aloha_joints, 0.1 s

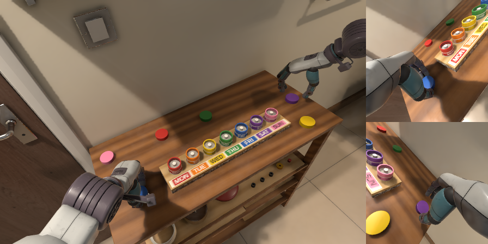R joints 143 80 -111 123 -104 50 -157, 659 -339 47, 0 0 -100, 91 43 0, 62, tips 22 17 153, 29 99 155, 6 100 154. L joints 104 87 -75 134 65 -53 33, 585 333 20, 0 0 -100, -94 35 0, 42, tips 21 -26 153, 30 -89 155, 6 -87 154. Torso joints 283. Camera 245 283 609, 65 -23 -73, -45 -89 -11
[1.824, 1.525, -1.313, 2.334, 1.140, -0.930, 0.578, 0.35, 0.021, -0.026, 0.153, 0.030, -0.089, 0.155, 0.006, -0.087, 0.154, 2.496, 1.393, -1.943, 2.143, -1.808, 0.869, -2.745, 0.52, 0.022, 0.017, 0.153, 0.029, 0.099, 0.155, 0.006, 0.100, 0.154, 0.283]

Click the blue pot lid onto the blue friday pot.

[1.834, 1.526, -1.297, 2.342, 1.160, -0.950, 0.576, 0.22, 0.023, -0.045, 0.149, 0.030, -0.076, 0.152, 0.006, -0.081, 0.152, 2.496, 1.394, -1.943, 2.144, -1.809, 0.869, -2.744, 0.47, 0.022, 0.023, 0.153, 0.029, 0.094, 0.155, 0.006, 0.097, 0.154, 0.283]
